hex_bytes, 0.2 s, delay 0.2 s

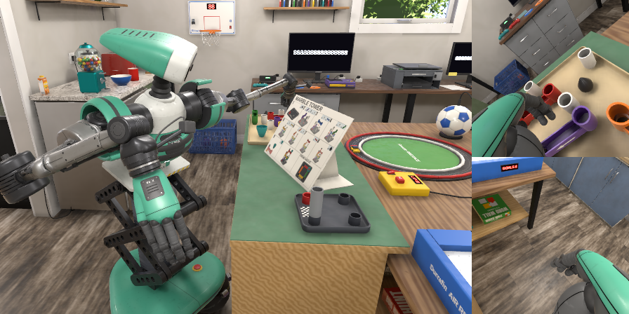R -115 388 548, 15 94 31, 36 24 -90, 96, tips 15 -12 123, 21 106 124, 4 106 125, -13 107 122, -28 104 102. L 305 483 1816, 0 100 -1, -11 -1 -99, 57, tips 15 -10 124, 24 -82 125, 6 -83 125, -10 -40 66, -21 -39 60. Base. Camera 1338, 0 38 92, 100 0 0

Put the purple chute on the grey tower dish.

800800800800800800000800800800800800800800800800800800800800800800800800800800800800655800800800800800800800800800800800800800800800800800800
